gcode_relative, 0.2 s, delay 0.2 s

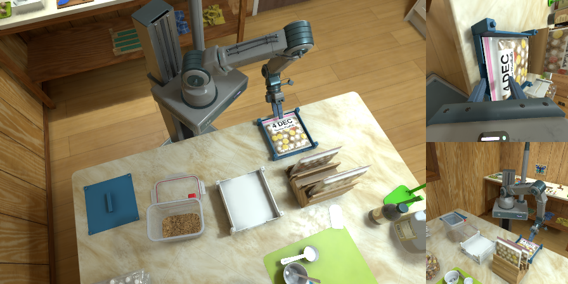R 352 248 44, 62 -36 -69, 59 -36 72, 50. Base. Camera 595 -475 1196, -30 31 -90, 74 67 -2

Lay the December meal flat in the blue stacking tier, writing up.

G91 G1 X3.9 Y-1.6 Z0.1
